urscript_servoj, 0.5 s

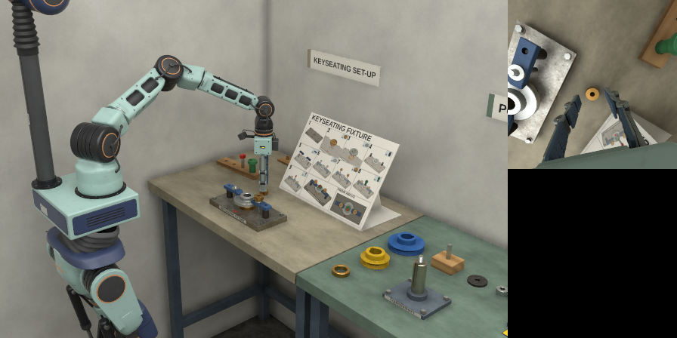R joints -25 66 -49 73 51 63 16, 640 -18 48, 0 0 -100, 71 70 0, 55. Torso joints 426. Base. Camera -692 -1642 988, 57 72 -39, 78 -62 -1
servoj([-0.4353, 1.1499, -0.8609, 1.2800, 0.8867, 1.0991, 0.2789])
rq_move(154)
set_torso([0.426])
set_base([0.000, 0.000, 0.0000])

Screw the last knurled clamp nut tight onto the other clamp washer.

servoj([-0.4219, 1.1836, -0.8367, 1.2718, 0.8999, 1.0666, 0.2756])
rq_move(179)
